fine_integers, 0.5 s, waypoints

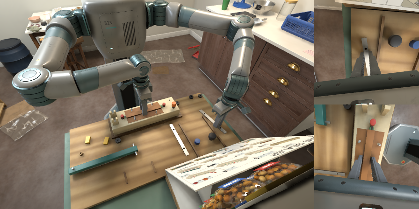R 476 -5 89, 0 0 -100, -100 0 0, 29. L 655 329 33, 0 0 -100, 21 -98 0, 15. Base. Camera 982 -131 688, -63 25 -73, 36 93 0
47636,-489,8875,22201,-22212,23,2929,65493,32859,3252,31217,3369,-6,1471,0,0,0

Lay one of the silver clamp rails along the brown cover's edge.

48134,-942,10417,22257,-22132,46,3172,65524,32837,5283,31144,3394,-30,50,-5,9,-5
